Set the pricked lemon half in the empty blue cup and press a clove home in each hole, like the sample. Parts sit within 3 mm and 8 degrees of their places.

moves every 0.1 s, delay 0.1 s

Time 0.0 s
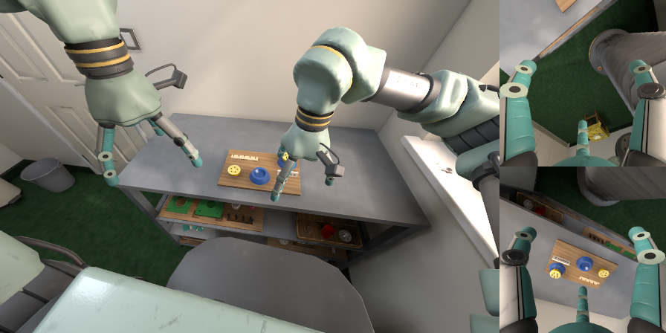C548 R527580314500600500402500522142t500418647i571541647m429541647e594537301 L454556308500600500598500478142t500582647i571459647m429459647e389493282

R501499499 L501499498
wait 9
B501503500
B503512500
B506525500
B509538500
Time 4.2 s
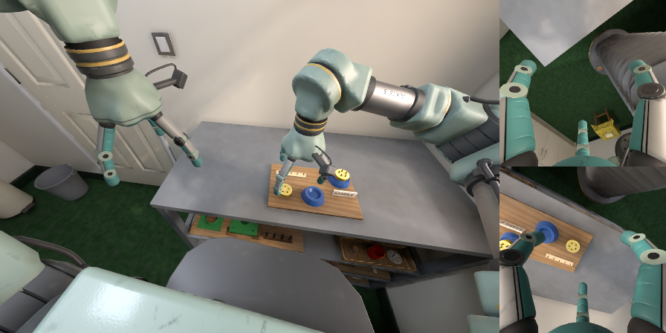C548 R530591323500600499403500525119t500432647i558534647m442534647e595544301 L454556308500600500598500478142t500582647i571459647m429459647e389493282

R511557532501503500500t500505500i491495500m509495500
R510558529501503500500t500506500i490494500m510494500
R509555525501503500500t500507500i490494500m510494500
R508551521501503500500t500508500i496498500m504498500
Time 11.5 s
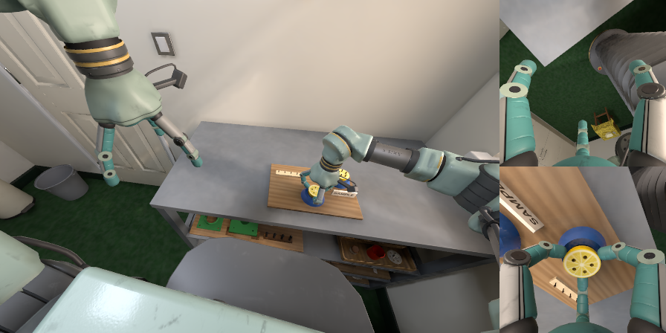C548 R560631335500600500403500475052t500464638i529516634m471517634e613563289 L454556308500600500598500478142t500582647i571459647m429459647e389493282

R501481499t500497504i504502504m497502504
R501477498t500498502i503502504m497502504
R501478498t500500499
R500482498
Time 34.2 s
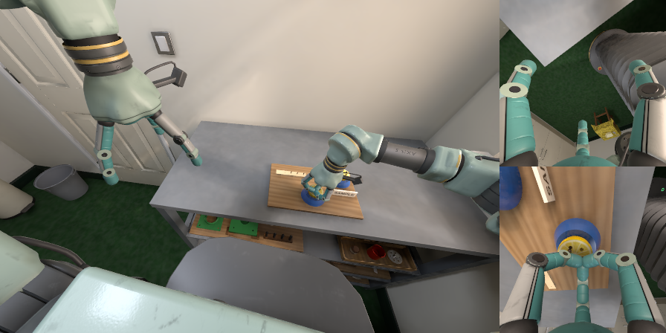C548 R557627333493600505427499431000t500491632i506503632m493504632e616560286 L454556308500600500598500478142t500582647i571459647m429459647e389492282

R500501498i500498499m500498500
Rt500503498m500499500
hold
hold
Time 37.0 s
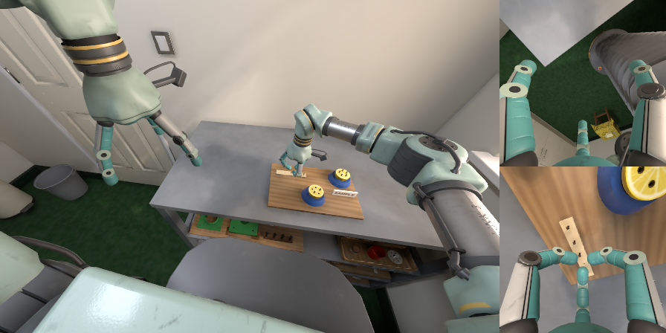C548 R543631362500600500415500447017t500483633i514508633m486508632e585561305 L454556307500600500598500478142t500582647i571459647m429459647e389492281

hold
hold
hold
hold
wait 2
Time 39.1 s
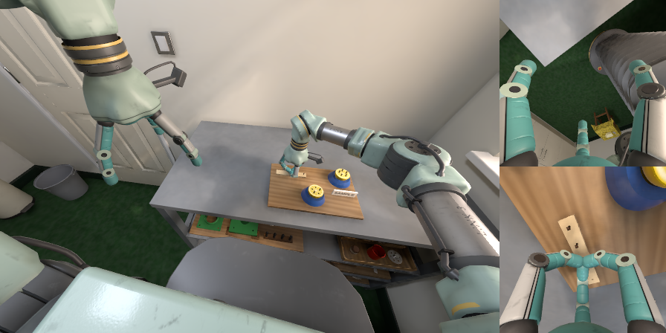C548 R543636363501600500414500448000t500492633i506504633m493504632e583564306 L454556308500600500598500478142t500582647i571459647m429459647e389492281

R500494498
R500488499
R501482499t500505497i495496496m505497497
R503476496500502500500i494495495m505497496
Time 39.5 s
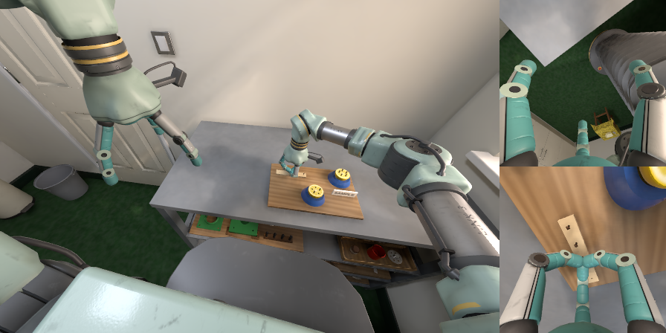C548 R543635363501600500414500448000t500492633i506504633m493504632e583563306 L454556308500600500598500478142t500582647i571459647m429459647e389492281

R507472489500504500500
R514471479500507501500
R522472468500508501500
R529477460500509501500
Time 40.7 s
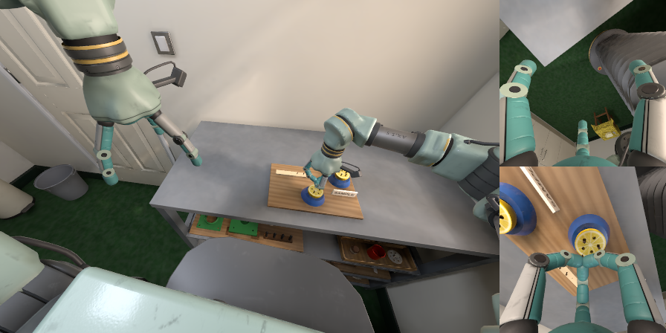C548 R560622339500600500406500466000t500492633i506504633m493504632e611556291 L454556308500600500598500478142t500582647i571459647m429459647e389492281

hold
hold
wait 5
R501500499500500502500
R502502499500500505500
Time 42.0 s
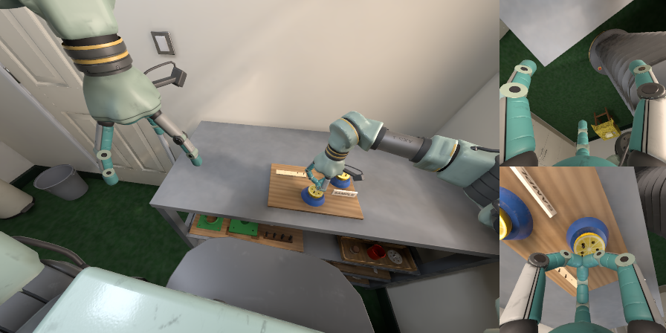C548 R561624338493600500406494467000t500492633i506504633m493504632e614560288 L454556308500600500598500478142t500582647i571459647m429459647e389492281

R500506499
R500506499
R500505499
R500504499
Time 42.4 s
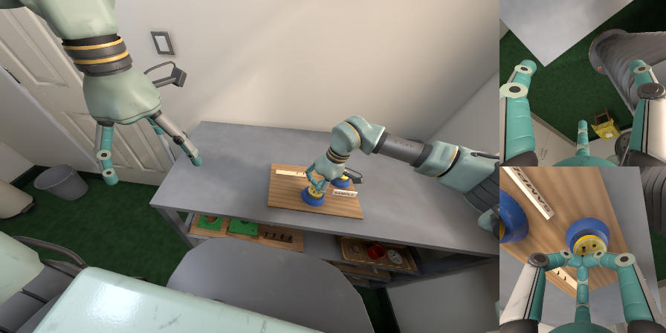C548 R561626338491600501406492467000t500492633i506504633m493504632e615561287 L454556308500600500598500478142t500582647i571459647m429459647e389492281

hold
hold
R500500498i495495496
Rt500502498i498498498m502498498
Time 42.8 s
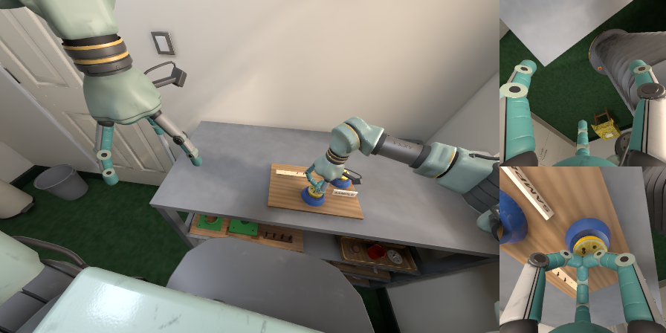C548 R561627339491600501406492467000t500492633i506504633m493504632e615562288 L454556308500600500598500478142t500582647i571459647m429459647e389492282

R500498498t500499500i501500500m499500500
R500496499t500498500i502501500m498501500
R500491499t500497500i503502500m497502500
R499486500t500495500i504503500m496503500
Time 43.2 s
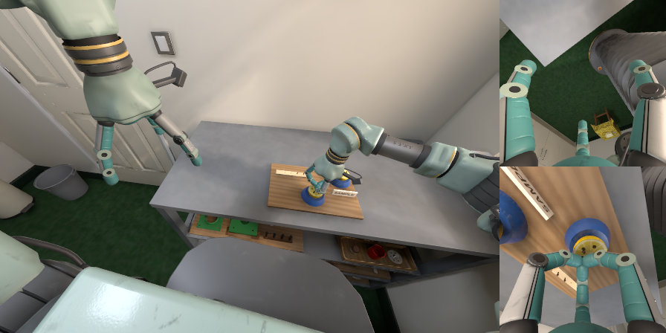C548 R561626338491600501406492467003t500490633i507504633m491504632e615561287 L454556308500600500598500478142t500582647i571459647m429459647e389492281

R496485508500500499500t500492500i508505500m494504500
R491489517500500498500t500494500i506504500
R485496530499500497500
R480503540499500496500i502501500
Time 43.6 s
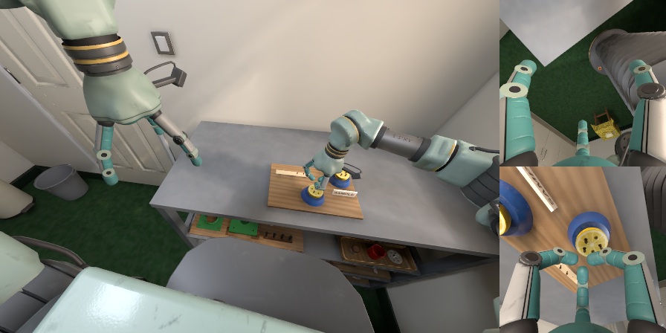C548 R558623343493600501406493467017t500483633i514509633m486508632e611559291 L454556308500600500598500478142t500582647i571459647m429459647e389492282

R477509546500500496500
R477515545500500496500
R481519537501500496500
R486520527500500496500
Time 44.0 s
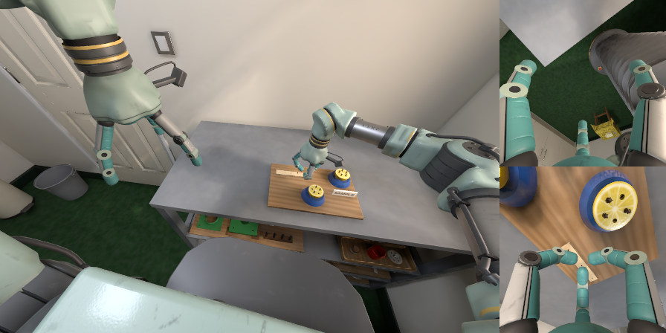C548 R553626355496600499406496467018t500483633i515509633m485508632e600559299 L454556308500600500598500478142t500582647i571459647m429459647e389492281

R492518517
R496514509
R499508503501500499500
hold
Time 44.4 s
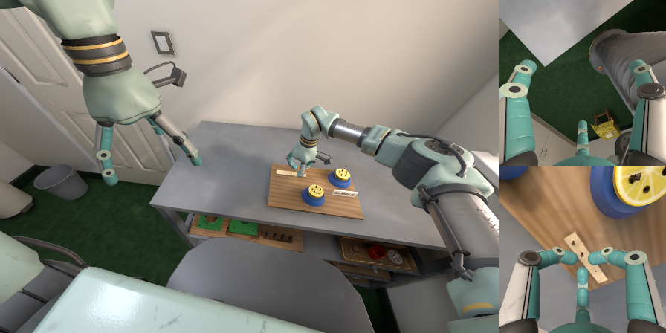C548 R550633362500600499406499467018t500483633i515509633m485508632e589562304 L454556307500600500598500478142t500582647i571459647m429459647e389492281

hold
hold
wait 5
R501504499t500506500i496497500m504498500
R501509499
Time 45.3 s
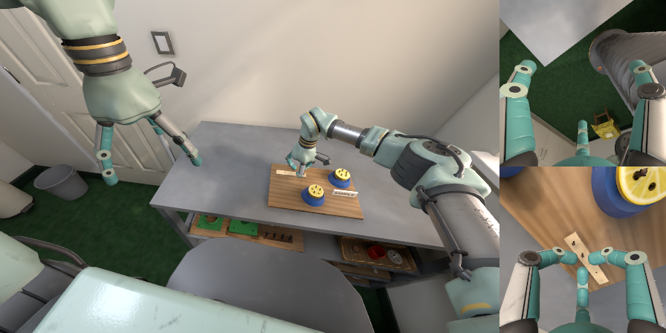C548 R550633362500600500406500467018t500483633i515509633m486508632e589563304 L454556308500600500598500478142t500582647i571459647m429459647e389492281

R500511499i496497500
R500508499t500505500i495497500m504498500
Rt500505500i495498500m504498500
Rt500505500i495498500m504498500
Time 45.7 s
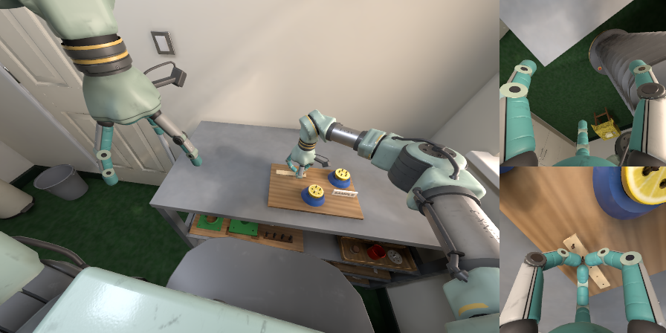C548 R549636362500600500406500467007t500489633i510506633m489506632e588564304 L454556308500600500598500478142t500582647i571459647m429459647e389492281

Rt500505500i495497500m504497500
Rt500500499i500500499m504497500
Rt500502498i498498498m501499499
Rt500504496i495497495m504498496
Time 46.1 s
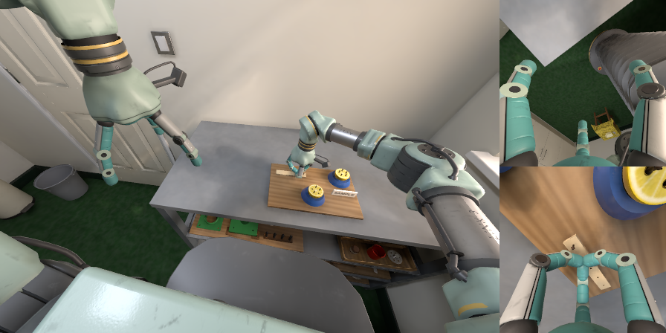C548 R550636362500600500406500467000t500492634i508505634m493504633e588565304 L454556308500600500598500478142t500582647i571459647m429459647e389492281

R501500499
hold
R501497498t500504498
R501494498
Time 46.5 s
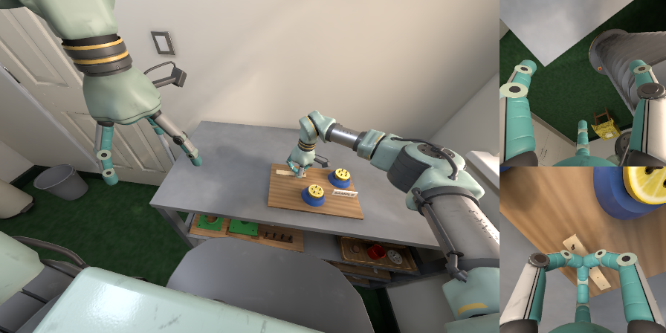C548 R550636362500600500406500467000t500493633i507504633m494504632e588565304 L454556308500600500598500478142t500582647i571459647m429459647e389492281

R501488498
R500482499i494496496
R502476495500503500500t500504497m505497496
R505472487500508500500
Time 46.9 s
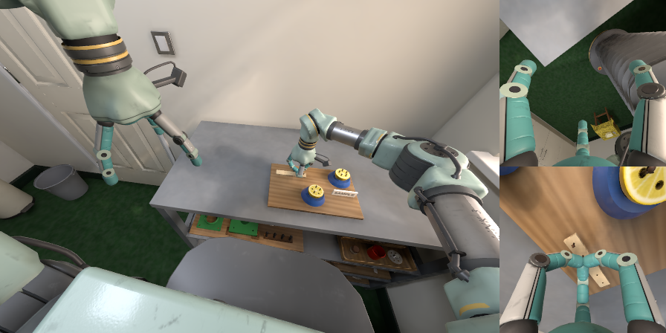C548 R550634362500600500406500467000t500493633i507505633m494504632e589563304 L454556308500600500598500478142t500582647i571459647m429459647e389492281

R510470475500513500500
R515472461500516500500
R520477450500517500500
R523483443500518501500
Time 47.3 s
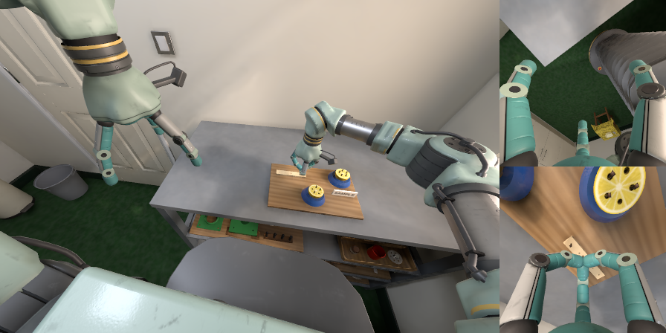C548 R552625356500600500403500477000t500493633i507505633m494504632e596558301 L454556307500600500598500478142t500582647i571459647m429459647e389492281

R523490443499518501500t500505497i493495495
R520496449499518501500t500506496i492494494m506497495
R516500459499516500500m507496494
R511503470499512500500m506497495
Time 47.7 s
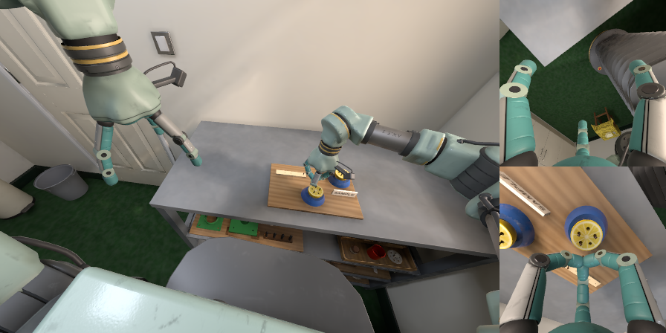C548 R558621340500600500400500497000t500494633i507505633m494504632e610557292 L454556308500600500598500478142t500582647i571459647m429459647e388492281

R507502481500508500500t500504497i494495496m505497496
hold
hold
Ri494496496
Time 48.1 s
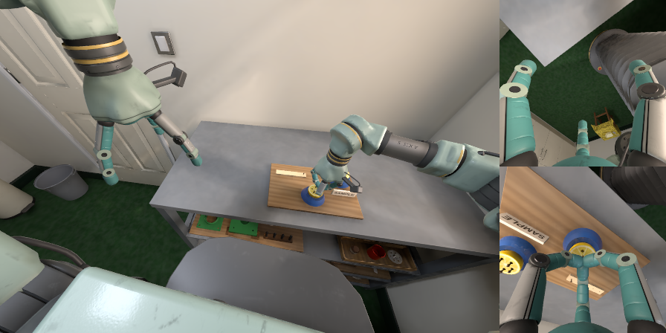C548 R561622332500600500400500508000t500493633i507504633m493504632e616559287 L454556308500600500598500478142t500582647i571459647m429459647e389492281

hold
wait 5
R500500499
R501502499501500501500
R501505499502500502500
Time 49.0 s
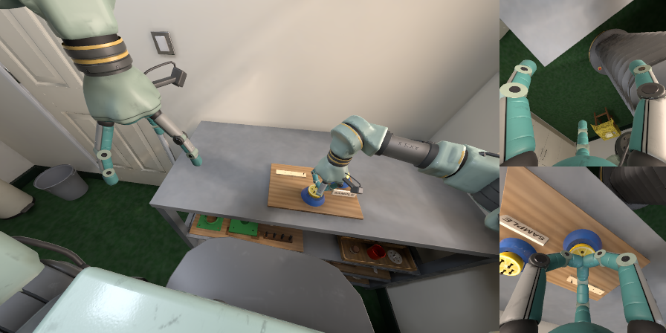C548 R561622332500600500400500508000t500493633i507504633m493504632e616559287 L454556308500600500598500478142t500582647i571459647m429459647e389492281

R501506499
R501507499502500502500
R501507499
R501507499
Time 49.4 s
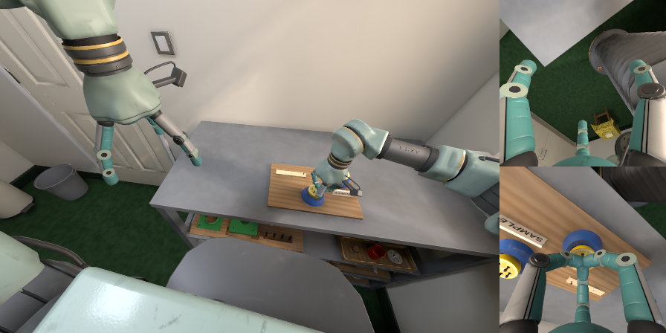C548 R562625332497600502400497508000t500493633i507504633m493504632e617562285 L454556308500600500598500478142t500582647i571459647m429459647e389492281

R500506499
R500505499
R500504499
hold
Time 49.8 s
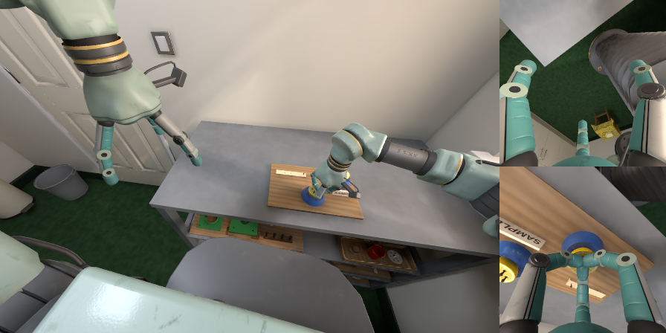C548 R562627332497600502400497508000t500493633i507504633m493504632e617563285 L454556308500600500598500478142t500582647i571459647m429459647e389492281

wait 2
Rt500503498i496497497m504498497
R500498498t500501499i499499499m501499499
R500497498t500499500i501500500m499500500
R500495498t500497500i502501500m498501500
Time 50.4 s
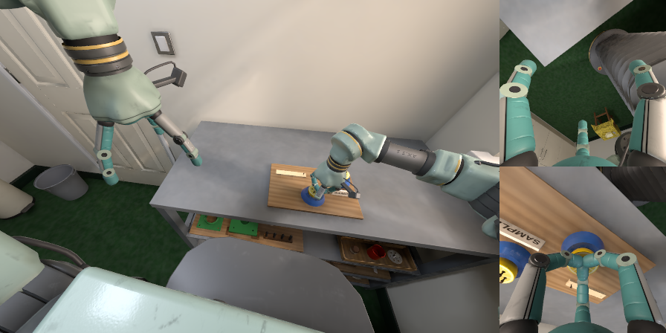C548 R562627332497600502400497508000t500493633i507504633m493504632e617563285 L454556308500600500598500478142t500582647i571459647m429459647e389492282

R500490499t500496500i503502500m497502500
R500486501t500495500i504503500m496503500
R498486510500502500500t500492500i506504500m494504500
R495489522499505499500
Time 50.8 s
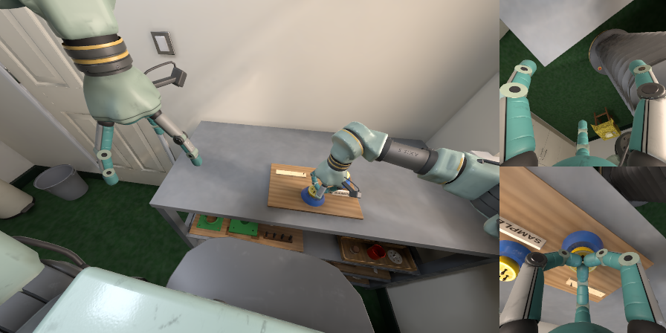C548 R562625332497600502400497508006t500489633i510506632m491505632e617562285 L454556308500600500598500478142t500582647i571459647m429459647e389492281

R492496538499507499500
R489501550499509499500
R489509556499509499500
R488515555499509499500
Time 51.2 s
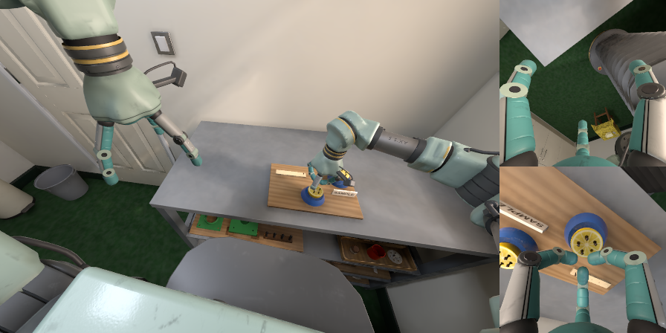C548 R559624344498600501401498516018t500483633i514509633m486508632e607561294 L454556308500600500598500478142t500582647i571459647m429459647e389492282

R491519546499509498500
R493520535500509498500
R496518522
R498514512501505499500
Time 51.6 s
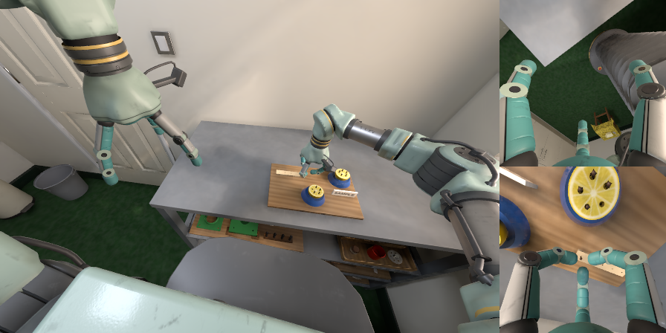C548 R557629357500600499403500524018t500483633i515509633m486508632e597563300 L454556308500600500598500478142t500582647i571459647m429459647e389492281

R499509505
hold
hold
hold
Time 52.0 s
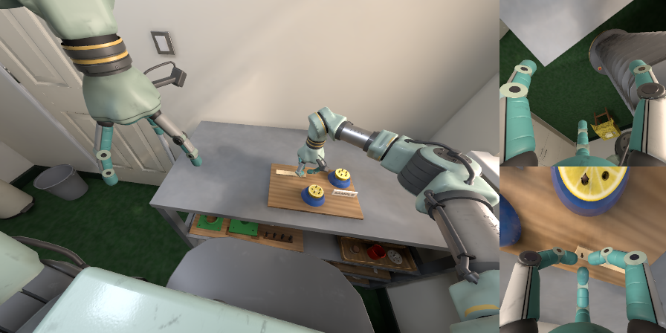C548 R556633361500600500404500528018t500483633i515509633m486508632e593565302 L454556307500600500598500478142t500582647i571459647m429459647e389492281

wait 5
R502504499t500506500i496497500m504498500
R502508499
R502510499i496497500m504498500
R501507498t500505500i495497500m504497500
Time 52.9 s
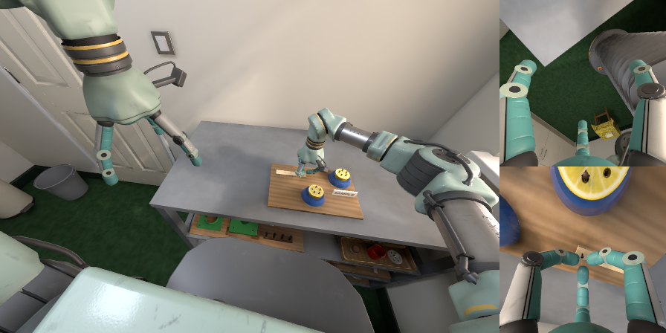C548 R556634361500600500404500528010t500488633i512507633m489507632e593567301 L454556308500600500598500478142t500582647i571459647m429459647e389492281

Rt500505500m504497500
R500501498t500505500i495498500m504497500
Rt500505500i495498500m504498500
Rt500501499i499499499m501500499
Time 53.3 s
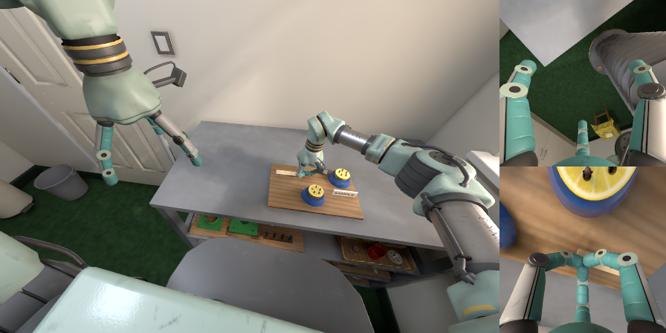C548 R556636361500600500404500528000t500493633i507504633m492504633e593567301 L454556308500600500598500478142t500582647i571459647m429459647e389492281

Rt500502497i496498496m504498496
Rt500503497i495497495
Rm505497497
Rt500504498
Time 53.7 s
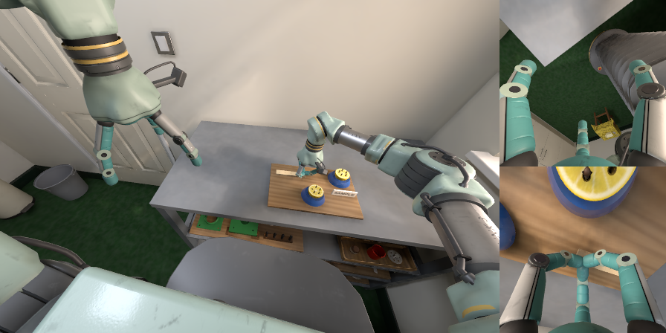C548 R556636361500600500404500528000t500493632i507504633m493504632e593567301 L454556308500600500598500478142t500582647i571459647m429459647e389492281

R501497499t500505497i494496496m505497497
R501493499i493496495m506497496
R501487499
R500481499i494496495m505497496
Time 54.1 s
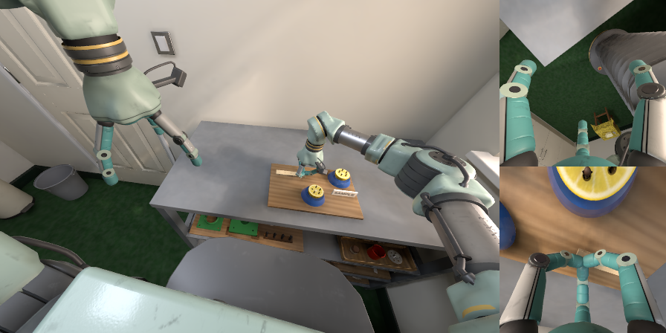C548 R556636361500600500404500528000t500493633i507504633m493504632e593566301 L454556308500600500598500478142t500582647i571459647m429459647e389492281

R500475494500502501500
R501470486500505501500
R502468472500509501500
R502469455500511500500
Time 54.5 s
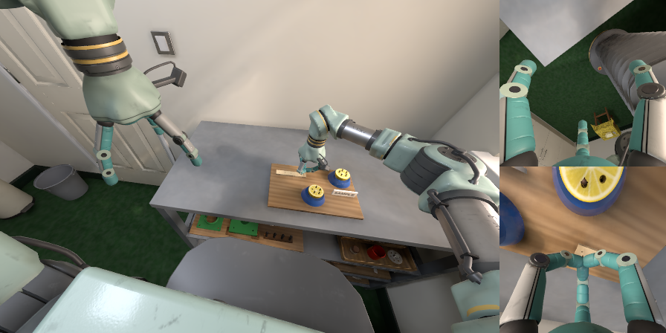C548 R556629360500600500405500530000t500493633i507504633m493504632e595563301 L454556308500600500598500478142t500582647i571459647m429459647e389492281

R502477445500512500500
R502486444500511500500i493495495m506497496
R502495453499510500500t500506496i492495494m507496495
R502501464499508500500i491494493m507496494
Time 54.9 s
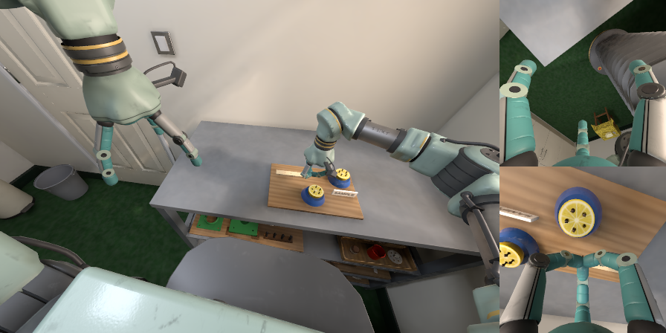C548 R556621346500600501409500541000t500493633i507504633m493504632e606560295 L454556308500600500598500478142t500582647i571459647m429459647e389492281

R501502478
R501501488t500504497i494496495m505497496
hold
hold
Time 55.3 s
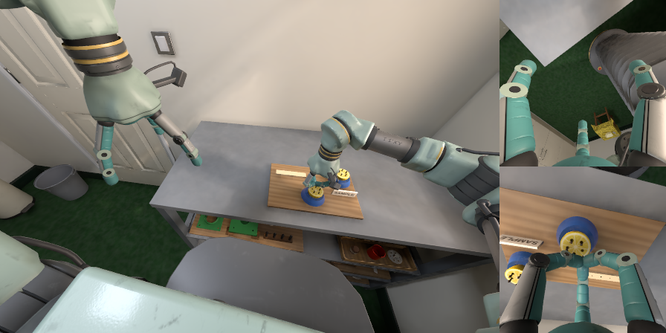C548 R557622337500600500412500547000t500493633i507504633m494504632e610562291 L454556308500600500598500478142t500582647i571459647m429459647e389492281

hold
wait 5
R500500499
R500502499501500500500
R501505499
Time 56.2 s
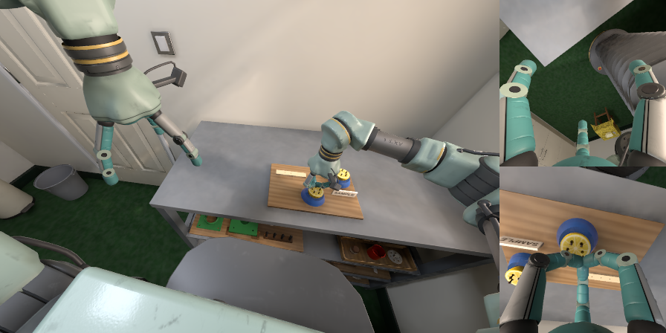C548 R557622337500600500412500548000t500493633i507504633m494504632e611562291 L454556308500600500598500478142t500582647i571459647m429459647e389492281

R501506499502500500500
R501507499
R501507499
R501507499
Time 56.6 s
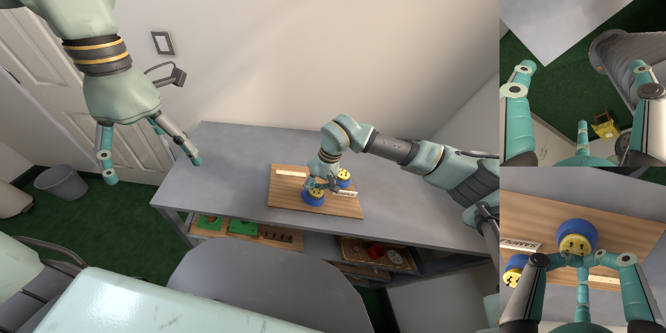C548 R557624337500600501412500548000t500493633i507504633m494504632e611563290 L454556308500600500598500478142t500582647i571459647m429459647e389492281

R501506499
R500505499
R500504499
R500504499
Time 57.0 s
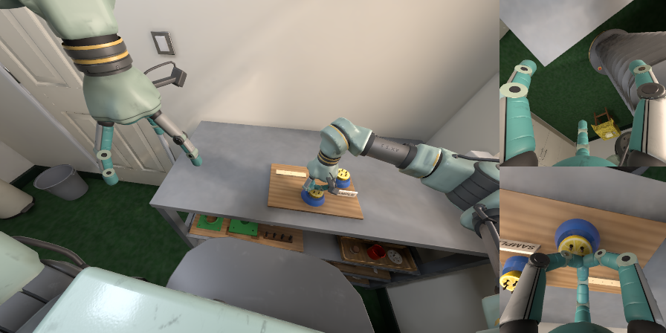C548 R557626337500600502412499548000t500493633i507504633m494504632e611565290 L454556308500600500598500478142t500582647i571459647m429459647e389492281

hold
hold
Rt500505497i493495495
Ri492495494m506496495
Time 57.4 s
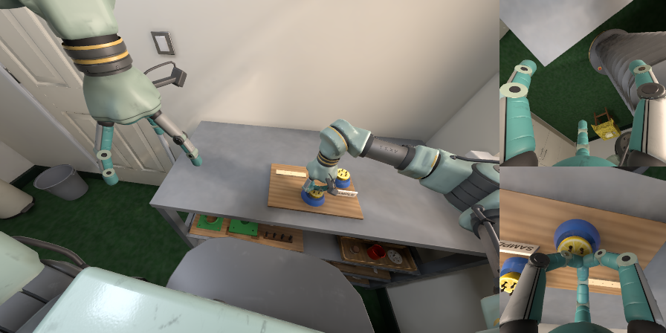C548 R557627337500600502412499548000t500493632i508504632m494504632e611565290 L454556308500600500598500478142t500582647i571459647m429459647e389492281

Rt500506496i491494493m507495494
hold
Rt500505497i493495495m505496496
Rt500504498i494496496m504497497
Rt500503498i495496496
Ri495497497m503498498
Rm502498498
Ri496497497
Rt500502499
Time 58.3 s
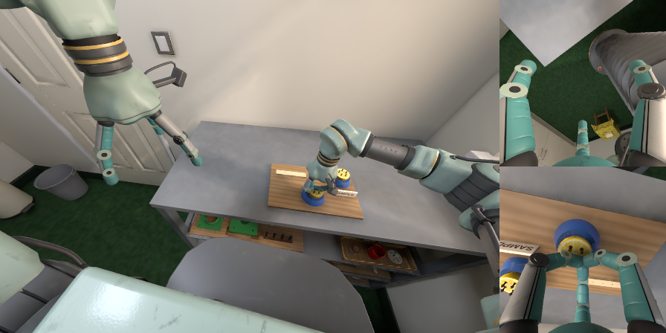C548 R557627337500600502412499548000t500493632i508504632m493504632e611565290 L454556308500600500598500478142t500582647i571459647m429459647e389492281

Rm502499499
hold
Ri496498498
R501500499
hold
R501500500
hold
R500500499
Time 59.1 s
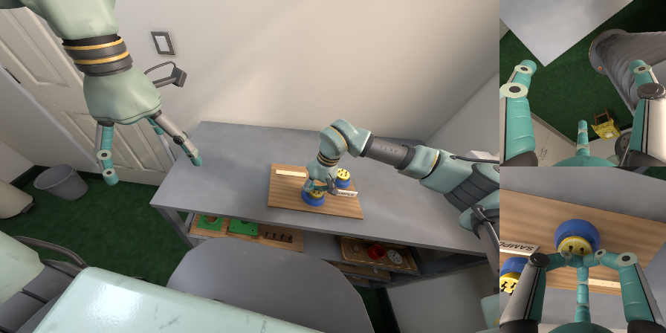C548 R557627337500600502412499548000t500493632i508504633m493504632e611565290 L454556308500600500598500478142t500582647i571459647m429459647e389492281

hold
hold
R500500498
hold
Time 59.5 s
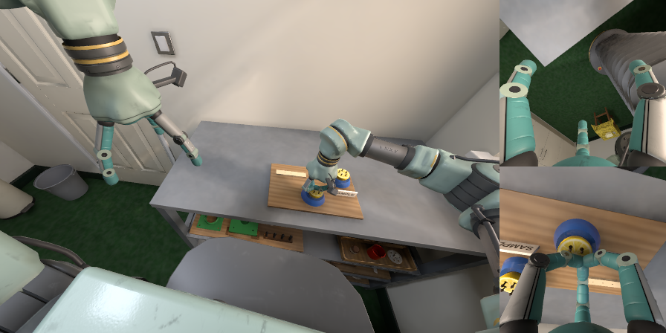C548 R557627337500600502412499548000t500493632i508504633m493504632e611565290 L454556308500600500598500478142t500582647i571459647m429459647e389492281

R500500497
R501500497
hold
hold
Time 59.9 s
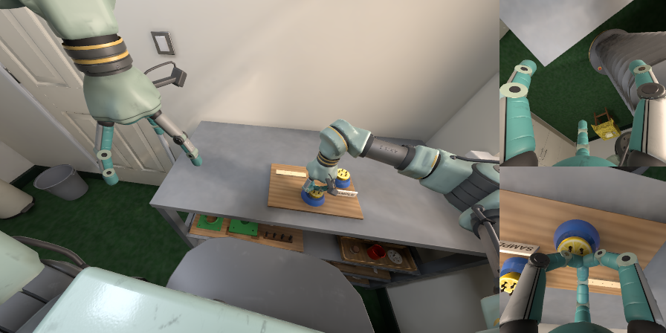C548 R557627337500600502412499548000t500493633i508504633m493504632e611565290 L454556308500600500598500478142t500582647i571459647m429459647e389492281

hold
Ri497498498m501499499
R501498499t500501500i499499500
R501497499t500499500i501500500m499500500
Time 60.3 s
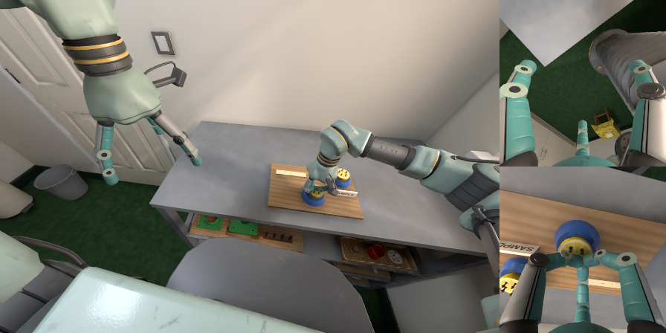C548 R557627337500600502412499548000t500493633i508504633m493504632e611565290 L454556308500600500598500478142t500582647i571459647m429459647e389492281

R501495499t500498500i502501500m498501500
R500490499t500496500i503502500m497502500
R500484498t500495500i504503500m496503500
R500477497t500488500i510506500m490506500
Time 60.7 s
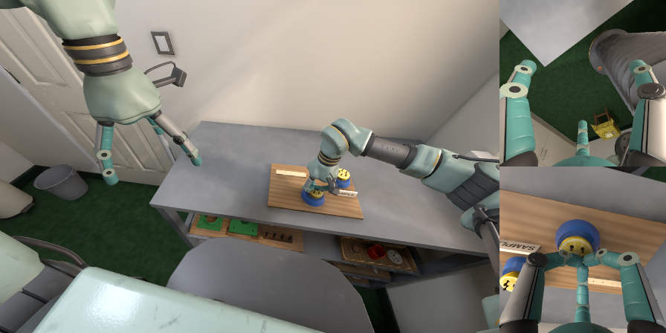C548 R557625336500600502412499548006t500489633i510505633m490505632e611564290 L454556308500600500598500478142t500582647i571459647m429459647e389492281

R500471496t500481500i516510500m484510501
R500463491499500500500t500483500m485508500
R500457484
R500456473
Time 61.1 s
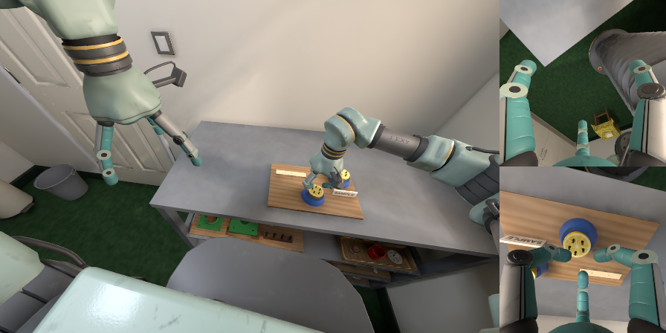C548 R557615334500600501412500548042t500471633i525514633m475514632e612558290 L454556308500600500598500478142t500582647i571459647m429459647e389492281

R500461466499500500500
R500471466
R500480472
R500489482
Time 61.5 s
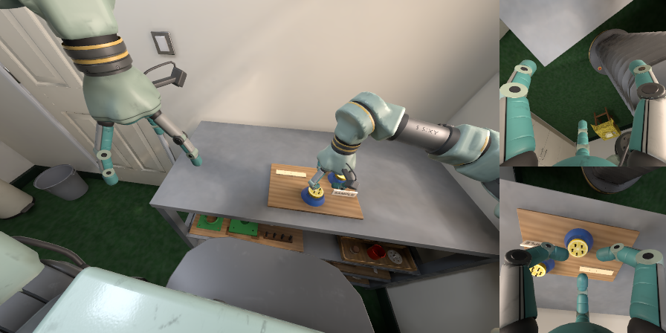C548 R557606326500600501412500547045t500469633i526515633m473515632e615553287 L454556308500600500598500478142t500582647i571459647m429459647e389492281

R500495490
hold
R500499498
hold
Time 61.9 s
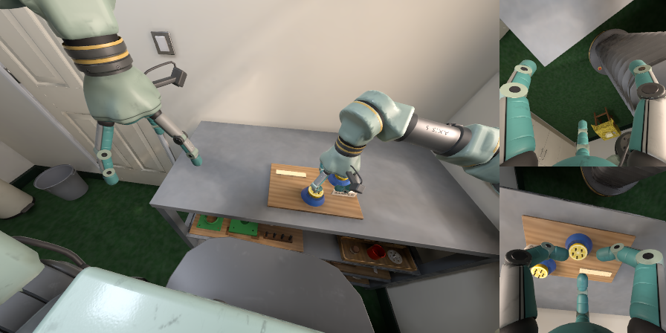C548 R557604323500600500412500548045t500469633i526515633m473515632e617551286 L454556308500600500598500478142t500582647i571459647m429459647e389492281

hold
hold
hold
hold
